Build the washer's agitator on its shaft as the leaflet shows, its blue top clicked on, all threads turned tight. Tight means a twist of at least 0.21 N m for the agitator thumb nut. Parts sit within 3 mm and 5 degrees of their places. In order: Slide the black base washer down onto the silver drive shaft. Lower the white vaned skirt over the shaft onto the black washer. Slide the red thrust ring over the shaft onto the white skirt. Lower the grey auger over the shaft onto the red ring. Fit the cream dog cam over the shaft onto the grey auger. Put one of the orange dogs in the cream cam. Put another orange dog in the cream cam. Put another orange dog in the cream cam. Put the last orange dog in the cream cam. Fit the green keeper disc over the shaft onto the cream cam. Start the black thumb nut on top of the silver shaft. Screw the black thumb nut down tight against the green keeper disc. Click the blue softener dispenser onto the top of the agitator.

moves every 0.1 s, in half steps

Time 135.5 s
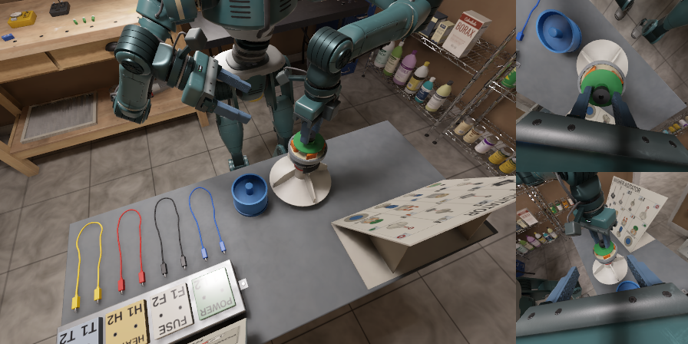C556 R495583347583556502502500400087e409608378 L532613348500600499559500581038e589560397

L500500500500392500500
L500500500501390502500
L500500500501390502500
L500500500500390500500
L500500500500392500500
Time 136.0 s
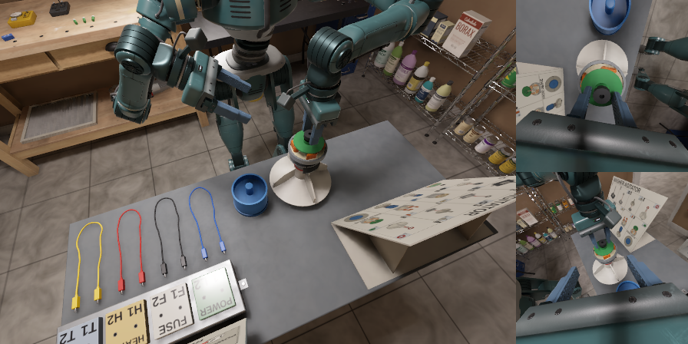C556 R495583347583556502502500400087e409608378 L532613348501600499466501594038e589561397

L500500500501390502500
L500500500501392502500
L500500500500392500500
L498500501500392500500
L498500501501390502500
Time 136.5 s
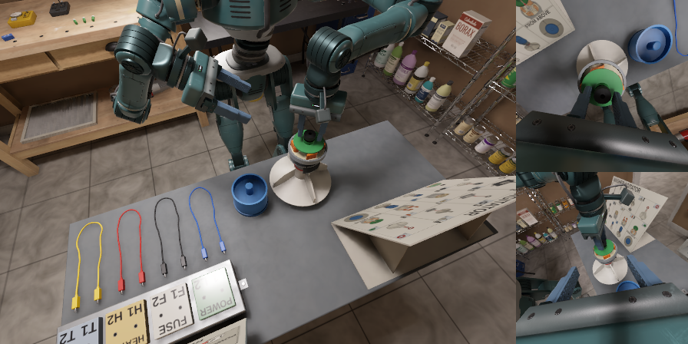C556 R495583347583556502502500400087e409608378 L532613348501600499406501533038e589562397

L500500500501390502500
L502500499500390500500e498514501
L500500500500392500500
L498502501501392502500
L500500500501392502500
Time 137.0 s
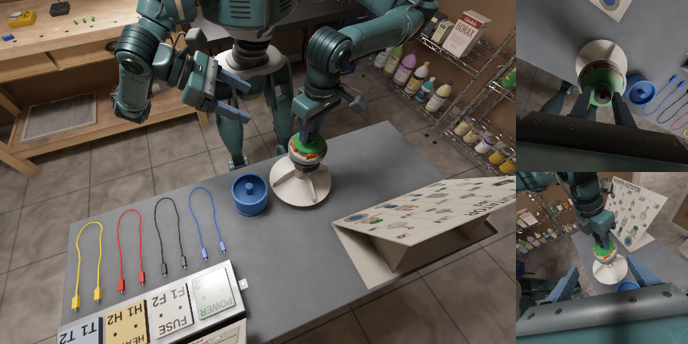C556 R495583347583556502502500400087e409608377 L532613348500600499426500432038e588565397

L500500500501392502500
L500500500502390499500
L500502500502398499500
L500500500500434500500
L500500500500474500500
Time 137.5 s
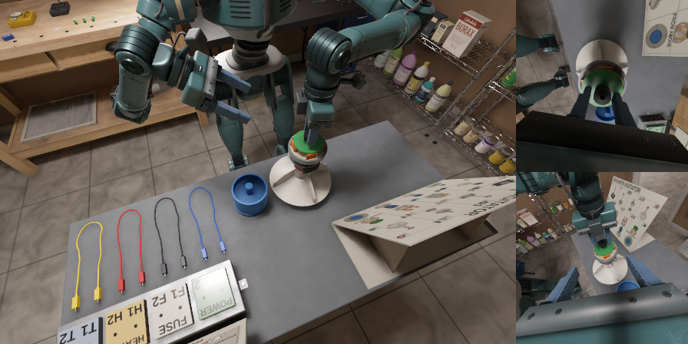C556 R495583347583556502502500400087e409608377 L532613348501600499500499400038e588567397

hold
L500500500500500500485
hold
hold
hold
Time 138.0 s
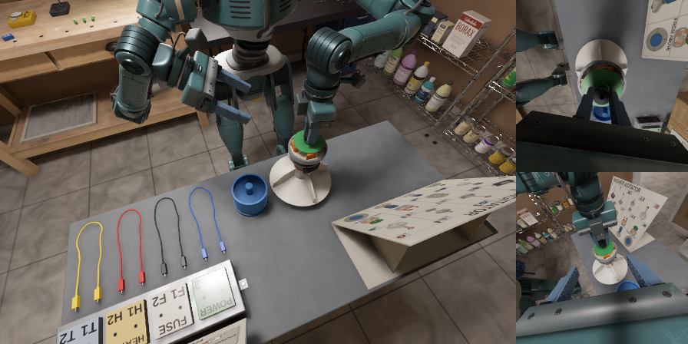C556 R495583347583556502502500400087e409608377 L532613348501600499505499400028e588567397

hold
L501500502500500500495
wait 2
L501500502500544500500
L501500502500588500500
L501500502500608500500
L501500502499610498500
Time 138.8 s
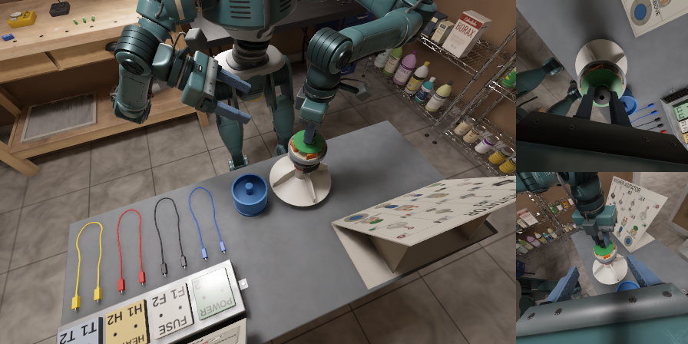C556 R495583347583556502502500400087e409608377 L532613348500600499459499409027e588566397

L501500502499612498500
L501500502499612498500
L501500502499612498500
L501500502499612498500
L501500502499610498500
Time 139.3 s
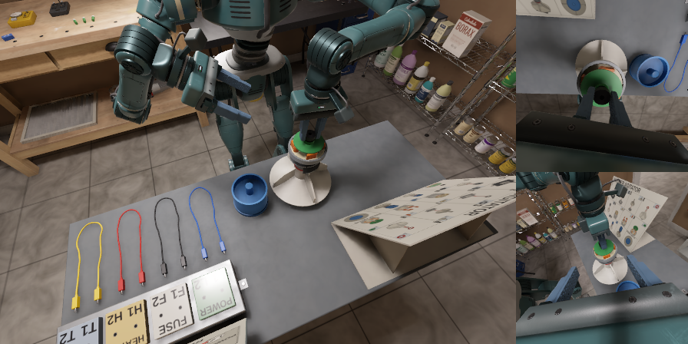C556 R495583347583556502502500400087e409608377 L532613348500600499401500485027e588564397

L501500504499610498500
L501500504498612499500
L503500503498612499500
L502500501499612498500
L502500501499612498500
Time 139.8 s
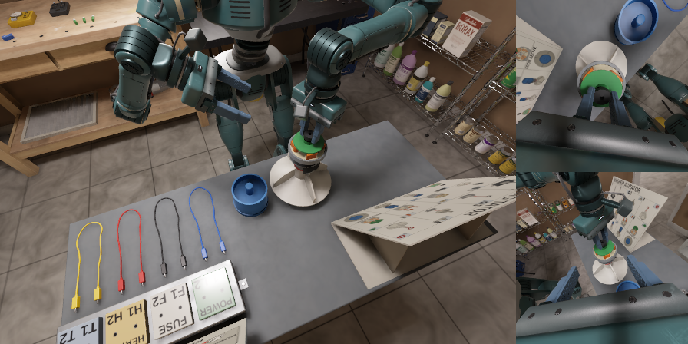C556 R495583347583556502502500400087e409608377 L531613348500600499440500580027e589562397

L502500501499612496500
L502500501499610496500
L502500501498610499500
L502500501498610499500
L502500501498610499500
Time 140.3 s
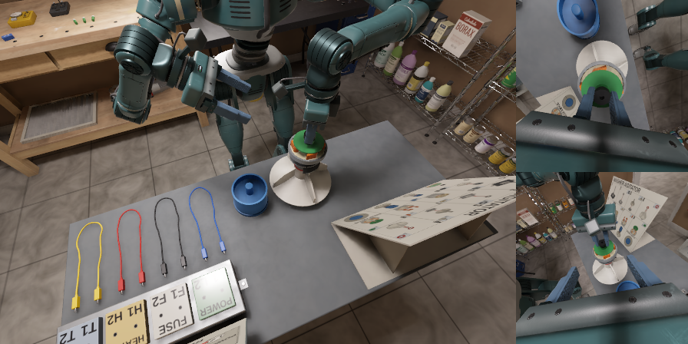C556 R495583347583556502502500400087e409608377 L531613348500600500524500597027e589561397

L502500501498612499500
L502500499498612499500
L502500499498610499500
L502500499498610499500
L502500499498608499500
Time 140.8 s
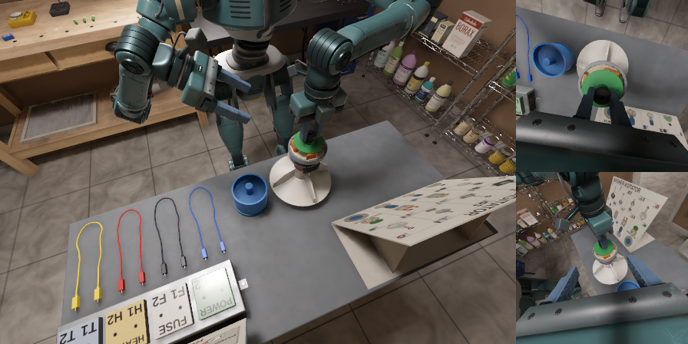C556 R495583347583556502502500400087e409608377 L532613348500600500597500524027e589559397

L502500499498610499500
L502500499498610499500
L502500499498608499500
L500500500498602499500
L500500500498566499500
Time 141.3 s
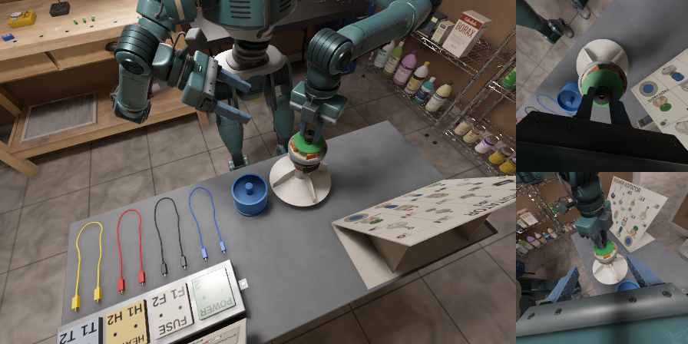C556 R495583347583556502502500400087e409608377 L532613348500600500577500437027e589559397

L500500500498526499511
hold
hold
L500500500500500500500
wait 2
L500500500500456500500
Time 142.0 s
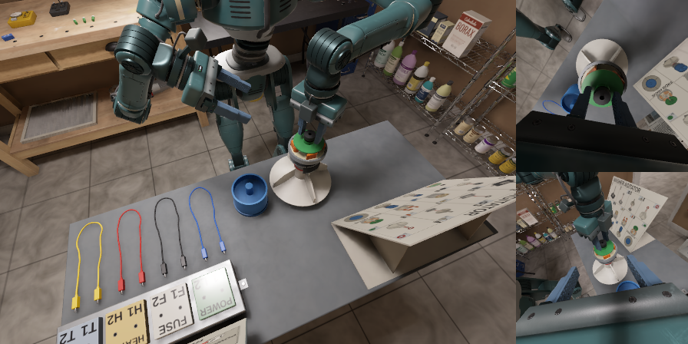C556 R495583347583556502502500400087e409608377 L532613348500600499574499433038e589558397

L500500500500412500500
L500500500500394500500
L500500500501392502500
L500500500501392502500
L502500499501390502500
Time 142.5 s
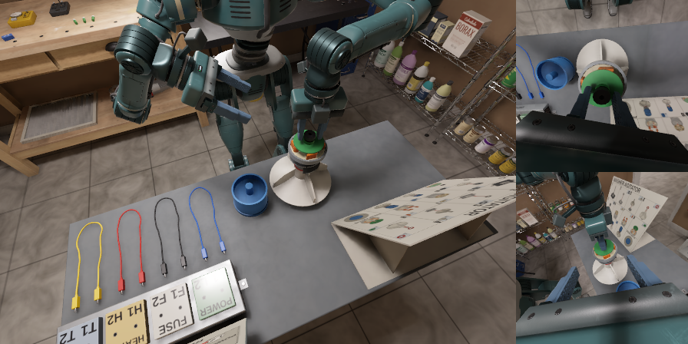C556 R495583347583556502502500400087e409608377 L532613348500600499599500514038e589559397

L500500500501390502500
L500500500501390502500
L500500500500390500500
L500500500500390500500
L500500500501392502500
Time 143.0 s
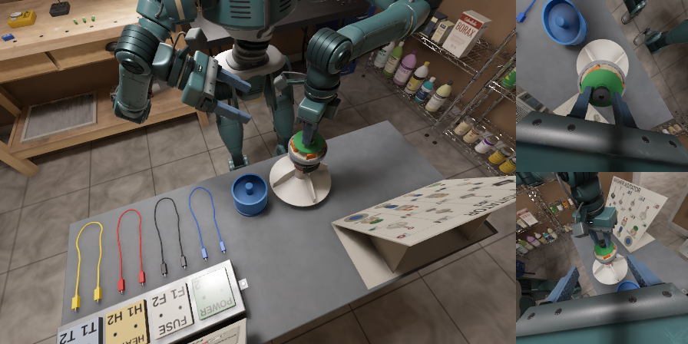C556 R495583347583556502502500400087e409608377 L532613348501600499543501590038e589560397

L500500500501390502500
L500500500501390502500
L500500500500392500500
L500500500500390500500
L500500500501390502500
